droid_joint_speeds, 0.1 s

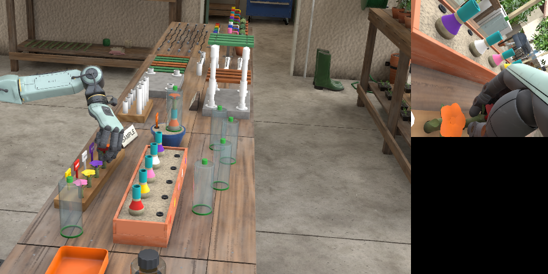R joints -26 10 89 -46 -88 47, 575 71 68, -10 -36 -93, 87 -49 10, 5, tips 21 43 148, 30 68 149, 9 65 150, -13 49 76. Torso joints 743. Base. Camera 1270 -1466 817, -22 90 -37, 97 25 5

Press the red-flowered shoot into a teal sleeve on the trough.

[0.16, 0.07, 0.32, 0.04, -0.16, -0.39, 1.00, 0.000, 0.000, 0.000, 0.000, 0.000, 0.000, 0.000, 0.000, 0.000, 0.000, 0.000, -0.010, 0.000, 0.000, 0.000, 0.00]
